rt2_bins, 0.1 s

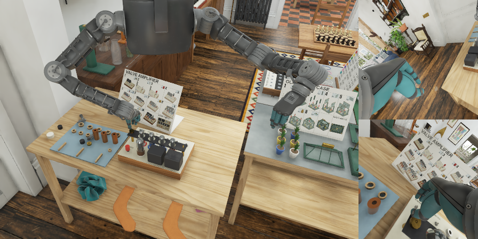R 193 -177 954, -1 -1 -100, -92 38 0, 32, tips 19 28 124, 23 75 126, 6 74 126, -10 41 66. L 651 370 1289, 2 -5 -100, -49 87 -5, 4, tips 15 -33 124, 16 -61 125, 7 -43 74, -10 -40 66. Base. Camera 1348 -143 1936, -76 15 -63, 17 98 3

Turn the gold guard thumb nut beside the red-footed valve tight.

0 129 130 128 128 128 128 156 128 127 128 128 128 128 128 128 128 128 128 128 128 128 128 128 128 128 242 128 128 128 128 128 128 128 128 128 128 128 128 128 128 128
